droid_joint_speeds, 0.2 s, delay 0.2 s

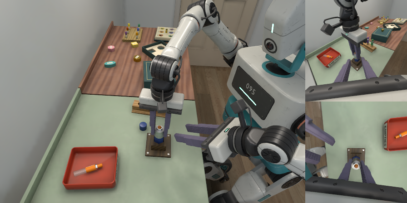R joints 135 -4 -131 70 -31 77 166, 479 13 81, 0 0 -100, 89 -45 0, 32. L joints 140 67 -118 127 -60 39 -7, 430 98 158, 40 -71 -57, -87 -49 0, 42. Torso joints 206. Base. Camera 646 463 654, -22 -71 -67, -96 27 3

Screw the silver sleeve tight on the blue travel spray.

[0.02, -0.02, -0.04, 0.00, 0.05, -0.02, 0.21, 0.63, 0.00, 0.00, 0.00, 0.00, 0.00, 0.00, 0.00, 0.67, 0.000, 0.000, 0.000, 0.00]
